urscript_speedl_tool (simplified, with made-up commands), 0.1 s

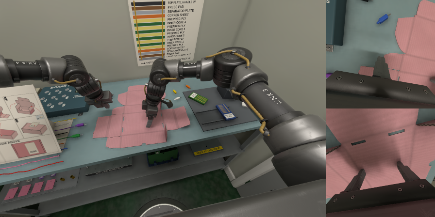R -82 523 419, -26 97 -3, 13 0 -99, 90. L -310 490 477, -3 94 34, 99 -2 14, 0. Base. Head -10 47. Camera 540, 0 73 68, 100 0 0

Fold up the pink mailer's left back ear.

right: speedl(in_tool([0.000, 0.000, 0.000, 0.00, 0.00, 0.00]), a=5)
right: rq_move(45)
left: speedl(in_tool([0.000, 0.000, 0.000, 0.00, 0.00, 0.00]), a=5)
left: rq_move(254)
set_base([0.000, 0.000, 0.00])
set_head([0.00, 0.00])
